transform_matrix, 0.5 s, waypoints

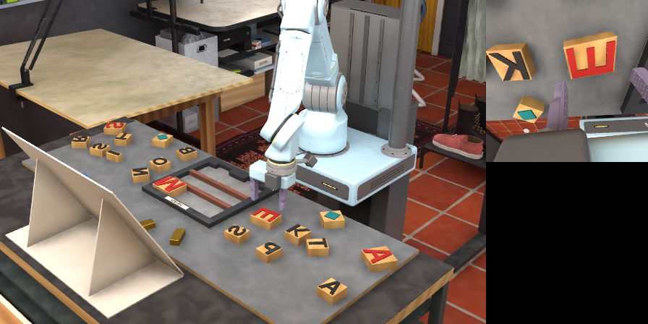R 506 238 68, 1 0 -100, 13 -99 0, 69. Base. Camera 1501 1131 855, -62 -64 -45, -71 70 -1
matrix: 0.991 0.130 0.006 0.506 0.130 -0.991 -0.003 0.238 0.006 0.004 -1.000 0.068; gripper: 0.069
base: 0.000 0.000 0.000

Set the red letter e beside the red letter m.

matrix: 0.993 0.118 0.007 0.519 0.118 -0.993 -0.001 0.238 0.007 0.002 -1.000 0.045
